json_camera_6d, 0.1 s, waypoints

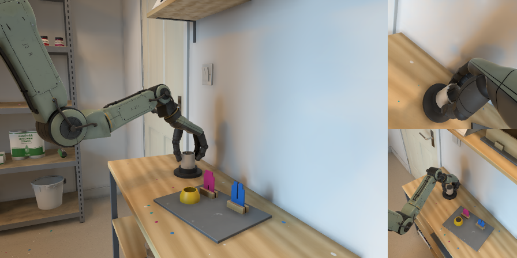R -21 102 1103, -1 99 17, 89 -7 45, 49, tips 20 19 149, 28 88 150, 5 87 150, -16 81 145. Camera 1201, 1 -98 -19
{"arm": {"position": [-0.021, 0.102, 1.103], "rotation": [-0.451, -0.151, 0.879, 0.892, -0.070, 0.446], "gripper": 0.049, "thumb": [0.020, 0.019, 0.149], "index": [0.028, 0.088, 0.150], "middle": [0.005, 0.087, 0.150], "ring": [-0.016, 0.081, 0.145]}}

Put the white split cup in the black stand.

{"arm": {"position": [-0.021, 0.101, 1.103], "rotation": [-0.451, -0.151, 0.879, 0.892, -0.070, 0.446], "gripper": 0.051, "thumb": [0.020, 0.018, 0.149], "index": [0.027, 0.090, 0.150], "middle": [0.005, 0.089, 0.150], "ring": [-0.016, 0.084, 0.145]}}
